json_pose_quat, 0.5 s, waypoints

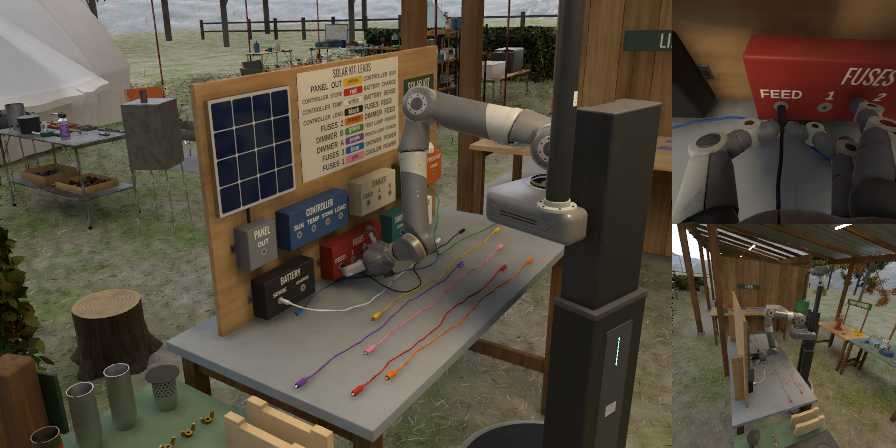R 577 301 53, 85 26 -47, 29 -96 0, 5, tips 0 -17 160, 30 95 176, 0 11 161, -30 95 176. Base. Camera -923 1364 851, 78 -53 -33, -57 -82 -4
{"arm": {"position": [0.577, 0.301, 0.053], "rotation": [0.077, -0.848, -0.123, -0.510], "gripper": 0.005, "thumb": [0.000, -0.017, 0.160], "index": [0.030, 0.095, 0.176], "middle": [0.000, 0.011, 0.161], "ring": [-0.030, 0.095, 0.176]}, "base": [0.000, 0.000, 0.000]}

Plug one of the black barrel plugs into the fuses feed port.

{"arm": {"position": [0.590, 0.304, 0.053], "rotation": [0.075, -0.843, -0.123, -0.518], "gripper": 0.000, "thumb": [0.000, 0.003, 0.145], "middle": [0.000, -0.019, 0.137]}}
